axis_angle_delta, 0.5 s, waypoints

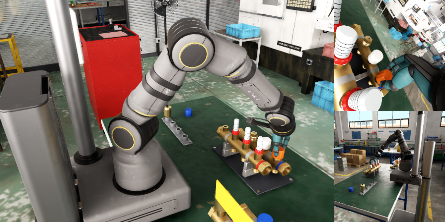R 503 -57 100, -1 0 -100, 89 46 -1, 27, tips 12 17 104, 21 56 105, 5 57 105. Base. Camera -75 -594 620, 32 83 -46, 93 -37 -4

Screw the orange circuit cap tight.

position: -0.1 -0.1 -0.2; rotation: 0.00 0.00 -1.00 37.8; gripper: 1.2; thumb: 0.4 2.8 -0.9; index: -0.2 -1.4 -0.4; middle: 0.0 -1.3 -0.5
base: 0.0 0.0 0.0
